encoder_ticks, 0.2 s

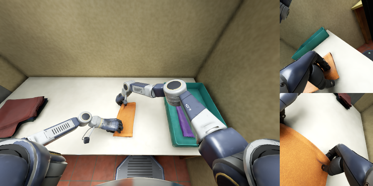R joints -15 72 -108 33 115 -46 -48, 513 136 17, -1 -21 -98, 7 98 -21, 8, tips 14 33 125, 21 57 126, 4 54 126, -12 51 122, -28 54 109. L joints 81 62 -128 97 116 -45 -95, 300 148 25, 0 -26 -97, 1 97 -26, 33, tips 15 -5 124, 21 -53 126, 4 -54 126, -13 -54 122, -28 -62 109. Torso joints 640. Base. Head 0 52. Camera 106 3 695, 62 0 -78, 0 -100 0
1878,2864,818,2424,3355,1525,1507,8,14,33,125,21,57,126,4,54,126,-12,51,122,-28,54,109,2967,2755,590,3154,3366,1532,965,33,15,-5,124,21,-53,126,4,-54,126,-13,-54,122,-28,-62,109,640,0,0,2048,2049,2636

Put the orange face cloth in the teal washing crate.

1874,2863,818,2412,3355,1516,1504,0,15,41,124,21,50,125,4,48,125,-12,47,122,-27,49,109,2977,2721,590,3120,3384,1512,920,14,15,-13,124,21,-47,125,4,-49,125,-13,-49,122,-28,-58,109,639,0,0,2048,2049,2636
